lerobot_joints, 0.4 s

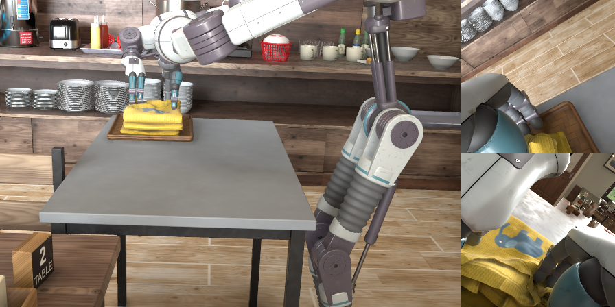R joints 67 51 -69 66 123 -74 -97, 681 -340 75, -2 20 -98, -10 97 20, 62, tips 21 16 153, 30 98 155, 6 98 155. L joints 74 -4 -87 74 66 -59 -8, 556 -359 74, -2 15 -99, -10 98 15, 61, tips 21 -16 153, 30 -98 154, 6 -97 154. Torso joints 545. Base. Camera 474 1657 487, -6 -96 -28, -100 5 5
{"right_j1.pos": 66.5, "right_j2.pos": 50.6, "right_j3.pos": -68.6, "right_j4.pos": 65.8, "right_j5.pos": 123.3, "right_j6.pos": -74.3, "right_j7.pos": -96.7, "right_grip.pos": 52, "right_thumb_x.pos": 21.4, "right_thumb_y.pos": 16.2, "right_thumb_z.pos": 153.4, "right_index_x.pos": 29.8, "right_index_y.pos": 98.4, "right_index_z.pos": 154.8, "right_middle_x.pos": 5.7, "right_middle_y.pos": 98.2, "right_middle_z.pos": 154.8, "left_j1.pos": 73.9, "left_j2.pos": -3.6, "left_j3.pos": -87.0, "left_j4.pos": 73.7, "left_j5.pos": 65.5, "left_j6.pos": -58.5, "left_j7.pos": -8.2, "left_grip.pos": 51, "left_thumb_x.pos": 21.5, "left_thumb_y.pos": -16.4, "left_thumb_z.pos": 153.0, "left_index_x.pos": 29.9, "left_index_y.pos": -97.9, "left_index_z.pos": 154.1, "left_middle_x.pos": 6.1, "left_middle_y.pos": -97.2, "left_middle_z.pos": 154.2, "t1.pos": 545.3, "forward.pos": 0.0, "left.pos": 0.0, "turn_left.pos": 0.0}

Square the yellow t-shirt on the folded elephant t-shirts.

{"right_j1.pos": 66.5, "right_j2.pos": 50.7, "right_j3.pos": -68.4, "right_j4.pos": 65.3, "right_j5.pos": 123.4, "right_j6.pos": -74.9, "right_j7.pos": -97.1, "right_grip.pos": 51, "right_thumb_x.pos": 21.4, "right_thumb_y.pos": 17.5, "right_thumb_z.pos": 153.5, "right_index_x.pos": 30.2, "right_index_y.pos": 98.7, "right_index_z.pos": 154.7, "right_middle_x.pos": 5.7, "right_middle_y.pos": 97.8, "right_middle_z.pos": 154.4, "left_j1.pos": 73.9, "left_j2.pos": -4.4, "left_j3.pos": -86.8, "left_j4.pos": 72.8, "left_j5.pos": 65.6, "left_j6.pos": -58.6, "left_j7.pos": -8.4, "left_grip.pos": 51, "left_thumb_x.pos": 21.6, "left_thumb_y.pos": -17.7, "left_thumb_z.pos": 153.2, "left_index_x.pos": 29.9, "left_index_y.pos": -98.0, "left_index_z.pos": 154.5, "left_middle_x.pos": 6.1, "left_middle_y.pos": -98.6, "left_middle_z.pos": 154.3, "t1.pos": 545.3, "forward.pos": 0.0, "left.pos": 0.0, "turn_left.pos": 0.0}
